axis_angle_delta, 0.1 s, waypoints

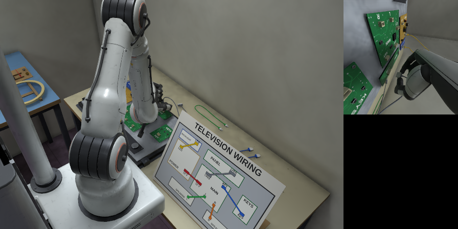R 536 348 82, 85 2 -53, -2 100 1, 6, tips 24 47 154, 25 86 157, 9 64 89, -14 61 79, -32 60 72. Base. Camera -111 -494 967, 47 58 -67, 78 -63 0

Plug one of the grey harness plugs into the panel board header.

position: 0.2 -0.2 -0.9; rotation: -0.61 -0.71 -0.35 2.2; gripper: 0.0; thumb: 0.2 1.3 -0.5; index: 0.3 -1.3 -0.6; middle: 0.0 0.0 0.0; ring: 0.0 -0.1 0.1; little: 0.1 0.0 0.0
base: 0.0 0.0 0.0
